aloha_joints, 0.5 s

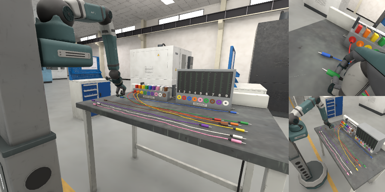R joints -20 65 103 -28 27, 584 216 30, 1 29 -96, 100 -3 0, 1, tips 18 34 106, 19 56 108, 7 45 63. Torso joints 820. Base. Camera -201 -573 260, 81 56 -20, 57 -82 0
[-0.340, 1.131, 1.802, -0.495, 0.473, 0.01, 0.018, 0.034, 0.106, 0.019, 0.056, 0.108, 0.007, 0.045, 0.063, 0.820, 0.000, 0.000, 0.000]

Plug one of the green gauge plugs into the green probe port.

[-0.326, 1.012, 2.070, -0.592, 0.617, 0.00, 0.019, 0.041, 0.103, 0.020, 0.049, 0.104, 0.007, 0.045, 0.063, 0.820, 0.000, 0.000, 0.000]
